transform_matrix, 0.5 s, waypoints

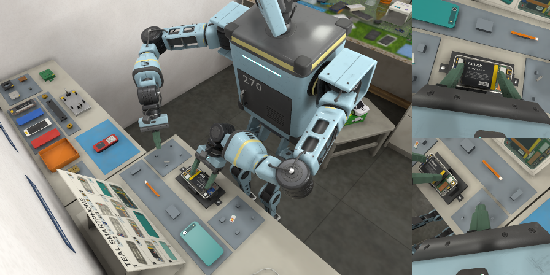R 481 -192 958, 26 43 -86, 86 -50 1, 0. L 444 18 911, 57 0 -82, 0 -100 0, 76. Base. Camera 810 514 1845, -42 -51 -75, -74 67 -4
right matrix: 0.431 0.864 0.260 0.481 0.747 -0.503 0.435 -0.192 0.507 0.007 -0.862 0.958; gripper: 0.000
left matrix: 0.823 0.003 0.569 0.444 0.003 -1.000 0.001 0.018 0.569 0.000 -0.823 0.911; gripper: 0.076
base: 0.000 0.000 0.000

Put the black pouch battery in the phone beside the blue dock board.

right matrix: 0.431 0.864 0.260 0.481 0.747 -0.503 0.435 -0.192 0.506 0.007 -0.862 0.958
left matrix: 0.823 -0.002 0.567 0.443 -0.002 -1.000 0.000 0.020 0.567 -0.001 -0.823 0.903; gripper: 0.074
